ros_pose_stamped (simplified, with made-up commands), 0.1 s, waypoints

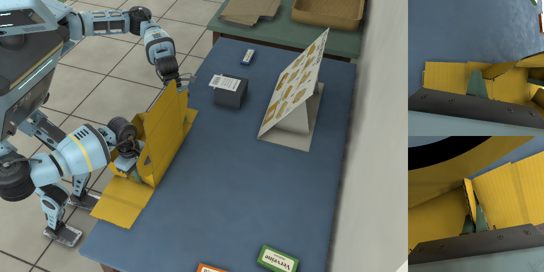R 585 -111 796, 14 -3 -99, -18 -98 0, 3. L 619 185 811, 46 -46 -76, -21 -89 41, 0. Base. Camera 1039 -702 1755, -24 64 -73, 94 35 -1
right_pose: {position: {x: 0.5847, y: -0.1113, z: 0.7962}, orientation: {x: 0.993, y: -0.090, z: 0.072, w: 0.007}}
right_gripper: {position: 0.0034}
left_pose: {position: {x: 0.6187, y: 0.1850, z: 0.8113}, orientation: {x: 0.937, y: -0.051, z: 0.257, w: 0.231}}
left_gripper: {position: 0.0000}
base: {forward: 0.0000, left: 0.0000, turn_left: 0.000}

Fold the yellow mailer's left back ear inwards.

right_pose: {position: {x: 0.5857, y: -0.1095, z: 0.7816}, orientation: {x: 0.994, y: -0.080, z: 0.069, w: 0.009}}
right_gripper: {position: 0.0035}
left_pose: {position: {x: 0.5872, y: 0.1191, z: 0.8073}, orientation: {x: 0.983, y: -0.009, z: 0.133, w: 0.128}}
left_gripper: {position: 0.0003}
base: {forward: 0.0000, left: -0.0002, turn_left: -0.001}
